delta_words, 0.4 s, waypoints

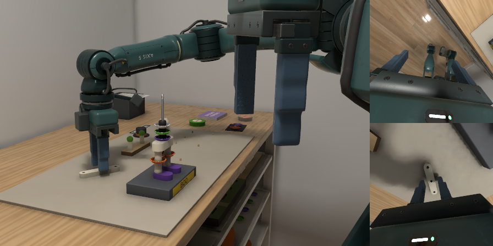R -181 283 805, -1 100 -1, 53 0 -85, 31. L 74 80 367, 0 100 0, -14 0 99, 110. Base. Camera 1165, 0 24 97, 100 0 0

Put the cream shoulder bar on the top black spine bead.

R left 1 down 11 ccw 1 L right 0
